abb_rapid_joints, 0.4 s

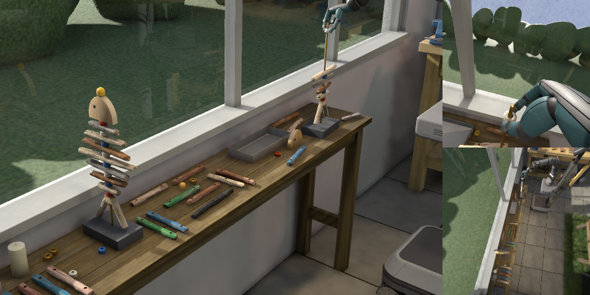R joints -43 9 -15 83 -2 42 52, 520 277 408, 10 52 -85, 98 -20 0, 9, tips 13 23 104, 13 51 106, 5 37 53. Torso joints 519. Base. Camera -591 2238 957, 58 -70 -42, -77 -64 0
MoveAbsJ [-42.7,8.9,-15.2,82.5,-2.0,41.7,52.0], vmax, fine, tool0;
g_MoveTo 8.9;
Set_thumb [12.7,22.6,104.5];
Set_index [12.9,51.0,105.8];
Set_middle [5.2,37.1,53.5];
Set_torso [518.8];
Set_base [0.0,0.0,0.0];

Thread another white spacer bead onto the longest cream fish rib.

MoveAbsJ [-42.8,10.8,-14.9,100.0,-3.6,22.5,54.5], vmax, fine, tool0;
g_MoveTo 0.0;
Set_thumb [13.8,35.5,101.4];
Set_index [15.0,37.8,100.6];
Set_middle [5.2,37.1,53.3];
